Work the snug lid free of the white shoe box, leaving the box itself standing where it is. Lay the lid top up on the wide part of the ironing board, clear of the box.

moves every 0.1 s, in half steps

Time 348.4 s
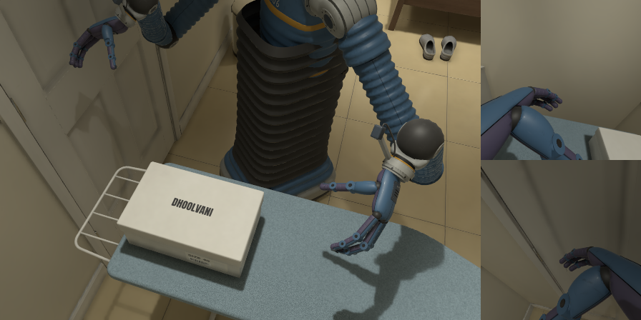C554 R395690474480550416407517533116t515473639i523611642m506611642r489611637e423751594 L548687350419559498490491599116t515527639i523389642m506389642r489389637e639751431

R501496504 L501496504
R509498490499498498500 L493498505503496501500
R519502470501494496500 L481502507505490502500
R530506447502488493500 L467508509508484504500
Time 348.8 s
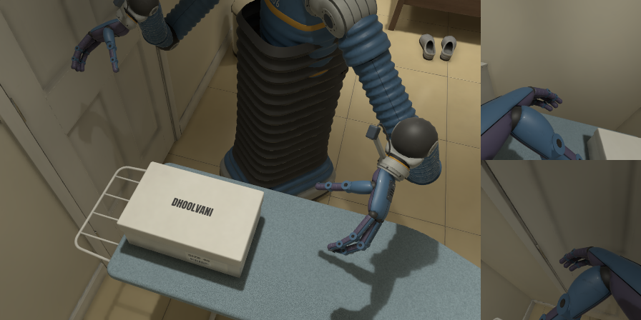C554 R398691469483551416406519530116t515473639i523611642m506611642r489612637e424751591 L545688350419558495485488598116t515527639i523389642m506389642r489388637e638752431

R541508429502484489500 L457512511512478504500
R548508420502482487500 L449514511514474504500
R552510417504482486500 L447514512512472504500
R550510417504482488500 L447514512513472506500
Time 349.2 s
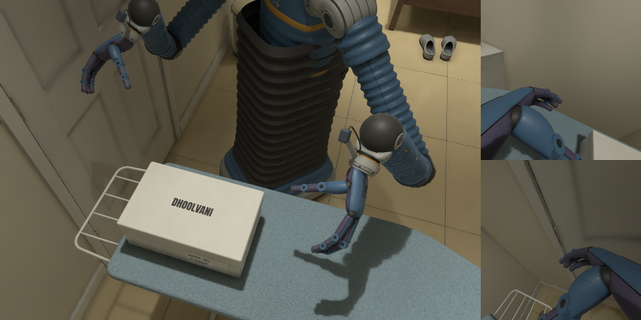C554 R407694453497554416405526520116t515473639i523611642m506611642r489612637e428751576 L535692351419556486470479593116t515527639i523389642m506389642r489388637e635752428

R550510417502482489500 L446512515515474506500
R550508417502482487500 L446512515515474506500
R549508415502482487500 L448514514514474504500
R549510415502482487500 L447514512512474504500
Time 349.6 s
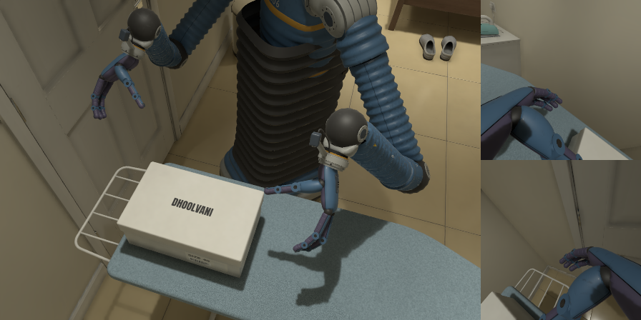C554 R419696435514555418406535508116t515473639i523611642m506611642r489612637e435750561 L524695353420555476453468582116t515527639i523389642m506389642r489388637e628751422

R550510417502484489500 L447512512513474506500
R550510417502484489500 L445512513515474506500
R552510417502482487500 L445512513515474506500
R551512415502482487500 L447512512514474504500
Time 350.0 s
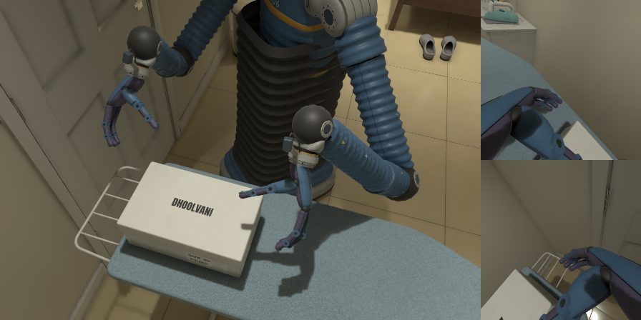C554 R432700414532555422411545495116t515473639i523611642m506611642r489612637e442747547 L511700354424555465438457566116t515527639i523389642m506389642r489388637e618749414

R549510415502482487500 L447512512514474504500
R543508428502484489500 L453510512512478504500
R532504447502488493500 L463508511510482505500
R521500469501494496500 L479502507505490502500
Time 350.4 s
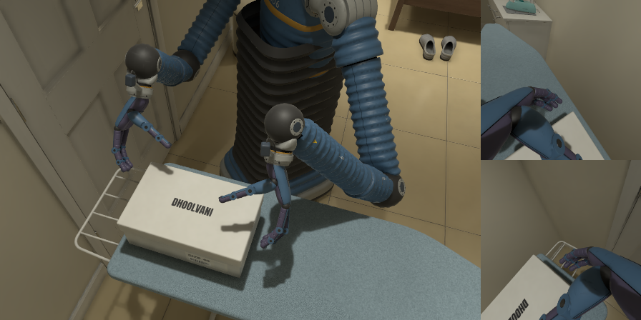C554 R441702399543554428415551487116t515473639i523611642m506611642r489612637e448743536 L502703355429556458430450551116t515527639i523389642m506389642r489388637e606748409

R509498490
L499494504500500500500
L501496504
hold
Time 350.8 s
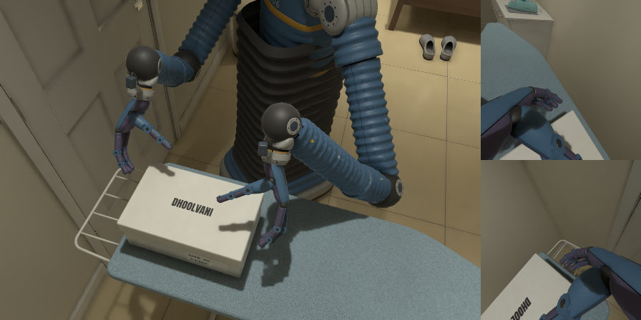C554 R441703399544553428415551487116t515473639i523611642m506611642r489612637e449742535 L501703355429556458430450551116t515527639i523389642m506389642r489388637e604748408

R503508501e488496508 L497508503
R505526502e474498522 L492526507
R510534503e467498528 L486536509
R517534500e469494526 L482534510
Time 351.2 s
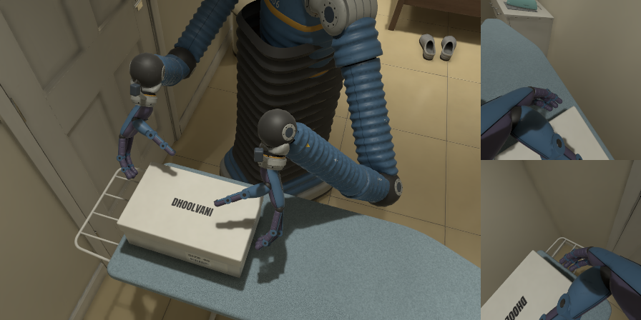C554 R443709399544553428415551487116t515473639i523611642m506611642r489612637e445742539 L499709356429556458430450551116t515527639i523389642m506389642r489388637e605751411

R520522497e472488516 L482522508
R520510497e481486507 L482510508
R520502495e487486498 L482502510
R519496493e488482496 L483496512
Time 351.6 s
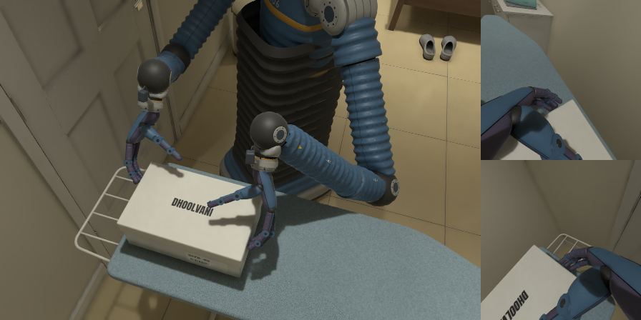C554 R447712397544553428415551487116t515473639i523611642m506611642r489612637e440740542 L495712357429556458430450551116t515527639i523389642m506389642r489388637e603752411

R515494495e486482496 L489494510
R508490499e482478498 L494488506
R504484501m500497501e480476498 L498484505
R504474501i500497501m500496501e477472495 L498476505m499505501r500504501
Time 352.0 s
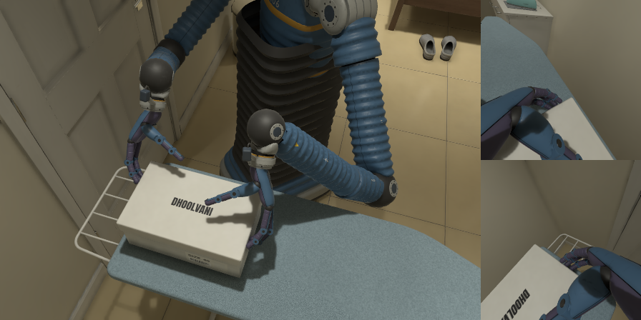C554 R447710397543554427415551487116t515473639i523613642m506614641r489613637e435736543 L494710358429556457430450551116t515527639i523388642m507386641r490386637e602751410

R504466501m500495501e473462495 L499466504i500502501
R505458502r500498501e465450495 L499456504m499506501r499505501e496474476
R505444502i500496501m500494501e454430497 L499444504i500503501m499507501e520438453
R505436502r500497501e444416498 L499438504r499505501e538410438
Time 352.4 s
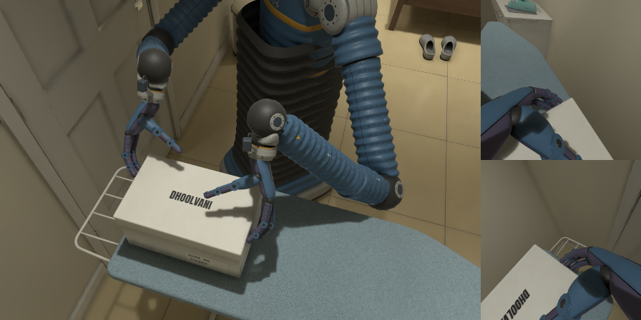C554 R447703397543554427415551488116t515473639i523613642m506613641r489613638e427725543 L494703358429556457430450551116t515527639i523388642m506386642r490386637e602744404

R506446500i500496501m500494502e459428497 L499448504m499507501r499505501e532424451
R504470501i500496501m500493502 L499470504m499507501r500506501e514464478
Rr501498500 Lm499508501
Li499502500r500505502
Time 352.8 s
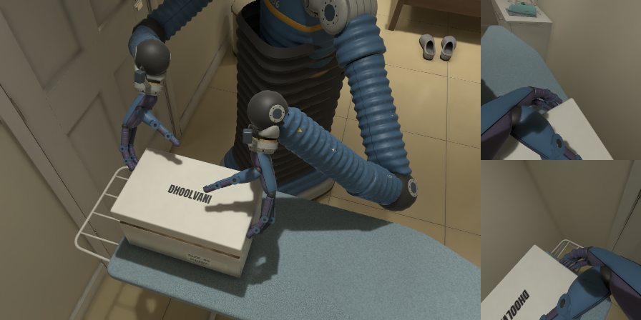C554 R447696397543554427415551488116t515473639i523611642m506612642r489611638e420716543 L494696358429556457430451551116t515527639i523389642m506388642r490388637e606733397

L498494505r499505502
Rm501493501
Lm499508501
R511496501i500496501 L499496504
R520496497r500499500e498486494 L510496503i500501500
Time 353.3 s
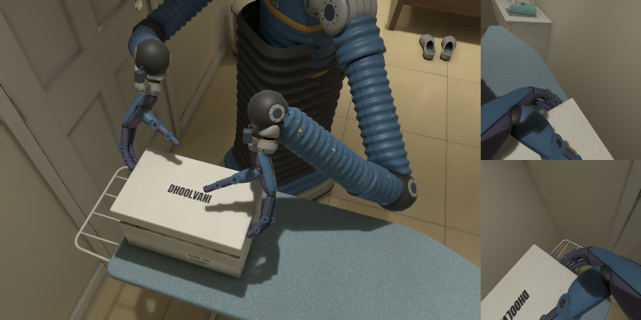C554 R447696397543554427415551488116t515473639i523611642m506612642r490611637e420716543 L494696358429556457430451551116t515527639i522390642m506388642r489388638e606733397

R534496495m500493501e486466496 L523496500r500505501
R560492490e480442490 L549496496m498508501
R583494488r499499500e478424484 L573498492i501501500
R600494484499496496500i500497501m500492501e481408475 L592496489r500506501
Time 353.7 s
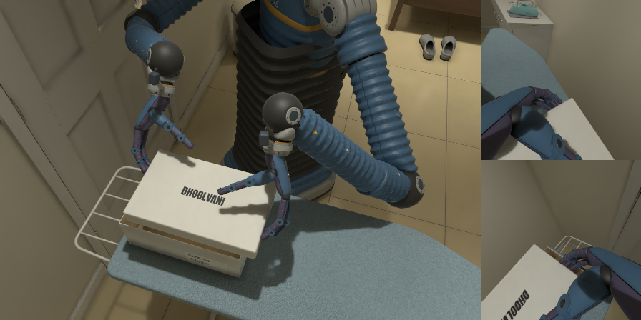C554 R455696395542554427415551488116t515473639i523611642m506612642r490611637e415704543 L502696356429557457430451551116t515527639i523389642m506388642r490388638e614736402

R609494484498494494500e489400468 L600494489
R612496482498492494500e498398463 L604496487m499509502
R612494482497492492500e506394458 L605496485
R612494482497490491500e517394452 L605498485
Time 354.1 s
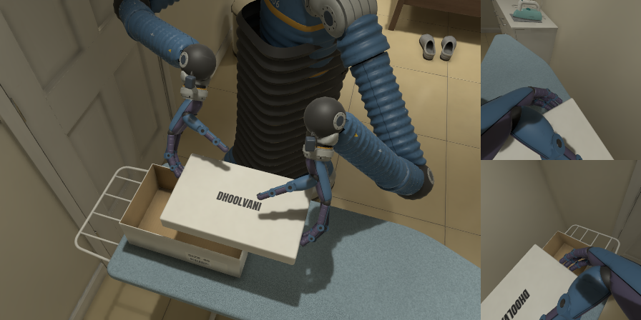C554 R479696392545552428416553486116t515473639i523611642m506612642r489611637e413681537 L526696352429556458430451551116t515527639i524390642m506388642r490388638e626743413

R611494485497490491500e525400451 L605496487
R611494485497490491500m501492502r500500501e534438450 L605494487i499500501
R611494485497488491500e541488448 L605496487m499510501e566508557
R609494485496488489500e546518448 L605498485r499505500e602476558
